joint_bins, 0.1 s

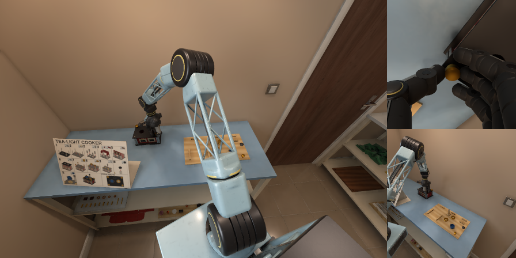R joints 11 47 23 91 -23 47 10, 788 62 993, 0 0 -100, 98 21 0, 19, tips 0 -21 175, 30 11 175, 0 21 178, -30 13 176. Torso joints 603. Base. Camera 13 164 1758, 63 -33 -70, -46 -89 0

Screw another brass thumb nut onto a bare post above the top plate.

122 127 118 128 138 127 159 7 128 128 128 128 128 128 128 128 128 128 128 128 128 128 128 128
